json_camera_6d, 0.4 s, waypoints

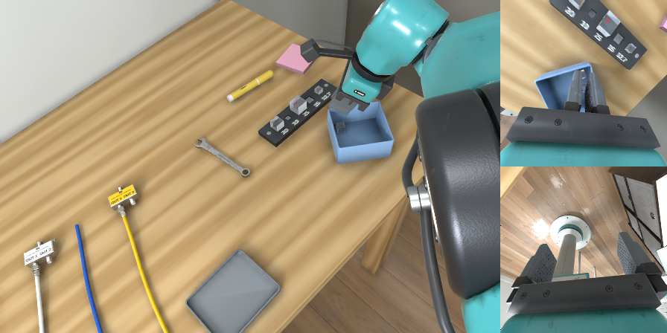R 476 -105 435, 15 56 82, 94 -35 7, 94. L 168 -118 672, -22 41 88, 35 -81 47, 9. Camera 596, -15 -56 -82
{"right": {"position": [0.476, -0.105, 0.435], "rotation": [-0.321, -0.755, 0.571, 0.936, -0.347, 0.067], "gripper": 0.094}, "left": {"position": [0.168, -0.118, 0.672], "rotation": [-0.910, -0.412, -0.038, 0.349, -0.814, 0.465], "gripper": 0.009}}

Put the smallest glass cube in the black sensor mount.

{"right": {"position": [0.476, -0.105, 0.435], "rotation": [-0.321, -0.755, 0.571, 0.936, -0.347, 0.067], "gripper": 0.094}, "left": {"position": [0.087, -0.152, 0.684], "rotation": [-0.774, -0.633, 0.027, 0.610, -0.733, 0.302], "gripper": 0.000}}
